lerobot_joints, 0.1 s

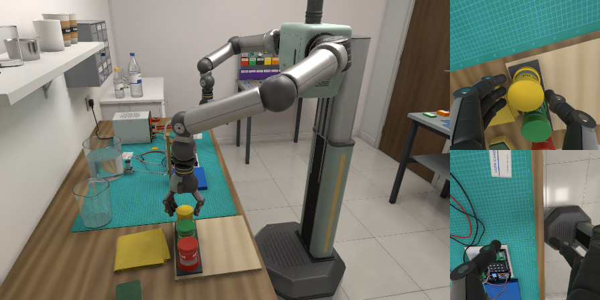R joints 77 63 -97 110 -75 -12 -43, 441 -334 138, 0 0 -100, -100 1 0, 80, tips 0 -50 145, 23 102 129, 0 48 146, -23 102 130. L joints 77 44 -100 66 -66 -1 94, 603 367 94, 4 -3 -100, -94 33 -5, 62, tips 0 41 145, 23 -39 147, 0 -39 147, -23 -39 146. Torso joints 811. Base. Camera 613 1211 710, -15 -89 -42, -99 17 1
{"right_j1.pos": 76.8, "right_j2.pos": 62.8, "right_j3.pos": -96.6, "right_j4.pos": 110.3, "right_j5.pos": -74.6, "right_j6.pos": -11.9, "right_j7.pos": -43.1, "right_grip.pos": 63, "right_thumb_x.pos": 0.0, "right_thumb_y.pos": -49.7, "right_thumb_z.pos": 145.0, "right_index_x.pos": 23.0, "right_index_y.pos": 102.4, "right_index_z.pos": 129.3, "right_middle_x.pos": 0.0, "right_middle_y.pos": 47.6, "right_middle_z.pos": 146.4, "right_ring_x.pos": -23.0, "right_ring_y.pos": 102.3, "right_ring_z.pos": 129.6, "left_j1.pos": 77.1, "left_j2.pos": 43.5, "left_j3.pos": -99.8, "left_j4.pos": 66.2, "left_j5.pos": -66.3, "left_j6.pos": -0.7, "left_j7.pos": 94.1, "left_grip.pos": 49, "left_thumb_x.pos": 0.0, "left_thumb_y.pos": 41.1, "left_thumb_z.pos": 144.9, "left_index_x.pos": 23.0, "left_index_y.pos": -38.7, "left_index_z.pos": 146.8, "left_middle_x.pos": 0.0, "left_middle_y.pos": -38.8, "left_middle_z.pos": 146.9, "left_ring_x.pos": -23.0, "left_ring_y.pos": -38.7, "left_ring_z.pos": 146.4, "t1.pos": 811.4, "forward.pos": 0.0, "left.pos": 0.0, "turn_left.pos": 0.0}

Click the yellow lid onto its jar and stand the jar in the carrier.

{"right_j1.pos": 76.8, "right_j2.pos": 62.8, "right_j3.pos": -96.6, "right_j4.pos": 110.3, "right_j5.pos": -74.5, "right_j6.pos": -11.9, "right_j7.pos": -43.0, "right_grip.pos": 63, "right_thumb_x.pos": 0.0, "right_thumb_y.pos": -49.8, "right_thumb_z.pos": 145.1, "right_index_x.pos": 23.0, "right_index_y.pos": 102.4, "right_index_z.pos": 129.2, "right_middle_x.pos": 0.0, "right_middle_y.pos": 48.0, "right_middle_z.pos": 146.4, "right_ring_x.pos": -23.0, "right_ring_y.pos": 102.3, "right_ring_z.pos": 129.8, "left_j1.pos": 78.0, "left_j2.pos": 44.3, "left_j3.pos": -99.3, "left_j4.pos": 67.5, "left_j5.pos": -67.5, "left_j6.pos": -0.8, "left_j7.pos": 94.5, "left_grip.pos": 55, "left_thumb_x.pos": 0.0, "left_thumb_y.pos": 44.2, "left_thumb_z.pos": 144.9, "left_index_x.pos": 23.0, "left_index_y.pos": -43.4, "left_index_z.pos": 146.7, "left_middle_x.pos": 0.0, "left_middle_y.pos": -42.6, "left_middle_z.pos": 146.9, "left_ring_x.pos": -23.0, "left_ring_y.pos": -43.3, "left_ring_z.pos": 146.4, "t1.pos": 811.4, "forward.pos": -0.1, "left.pos": 0.0, "turn_left.pos": 0.0}
